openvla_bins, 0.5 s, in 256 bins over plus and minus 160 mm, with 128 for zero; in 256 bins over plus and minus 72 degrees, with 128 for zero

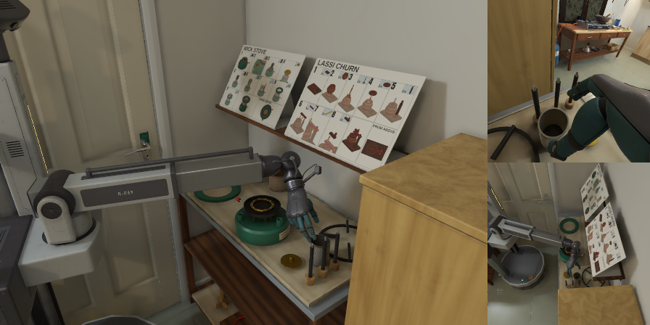R 227 213 1167, 48 84 24, -32 42 -85, 86, tips 15 -3 122, 24 97 121, 6 98 123, -9 31 78, -18 32 70. Base. Camera 845, -3 -90 -43

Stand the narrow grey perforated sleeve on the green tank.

134 137 131 128 131 129 236 128 128 128 128 128 128 128 128 128 128 128 128 128 128 128 128 128 128
